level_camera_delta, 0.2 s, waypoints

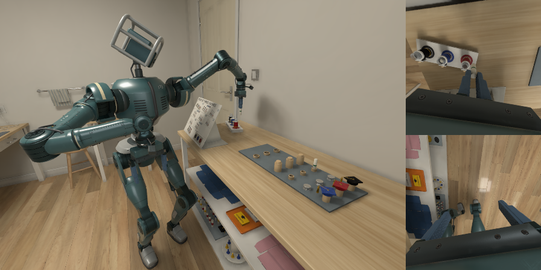R -218 376 614, 0 100 0, -73 0 -68, 110. L 269 283 1356, -1 100 0, 7 0 -100, 13. Base. Camera 484, -2 34 94, 100 5 0

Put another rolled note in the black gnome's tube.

R500500500 L477494618500500500498 B500500500
